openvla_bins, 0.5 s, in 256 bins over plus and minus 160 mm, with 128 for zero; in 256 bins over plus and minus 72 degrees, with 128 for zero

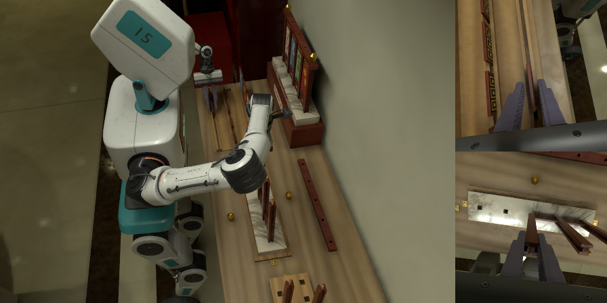R 111 32 1287, 5 65 76, 15 75 -65, 20. L -73 -213 1801, 11 91 40, -99 15 -6, 25. Base. Camera 2029, -6 -65 -76

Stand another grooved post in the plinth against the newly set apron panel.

129 134 136 128 128 128 0 128 128 128 128 128 128 49 128 128 128
